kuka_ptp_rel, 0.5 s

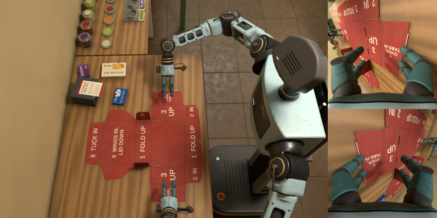R joints 33 64 -46 90 113 -71 -83, 453 -246 906, -1 70 -71, 0 71 70, 77, tips 19 -47 131, 19 47 131, -19 47 131, -19 -46 131. L joints 28 62 -39 92 109 -72 -81, 451 241 906, 0 -70 -72, 1 72 -70, 77, tips 19 47 131, 19 -47 131, -19 -47 131, -19 47 131. Torso joints 740. Base. Camera 439 514 2184, 2 -46 -89, -100 0 -3

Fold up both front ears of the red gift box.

R: PTP_REL {A1 -2.18, A2 1.15, A3 4.16, A4 -0.21, A5 9.14, A6 -1.78, A7 -3.54}
R: GRIP(70.1)
R: SET_thumb({thumb_x -1.0, thumb_y 0.0, thumb_z -0.1})
L: PTP_REL {A1 -2.31, A2 0.89, A3 4.37, A4 -0.27, A5 9.13, A6 -1.62, A7 -3.20}
L: GRIP(69.3)
L: SET_thumb({thumb_x -1.1, thumb_y 0.6, thumb_z -0.3})
L: SET_ring({ring_x 0.0, ring_y -1.4, ring_z 0.7})
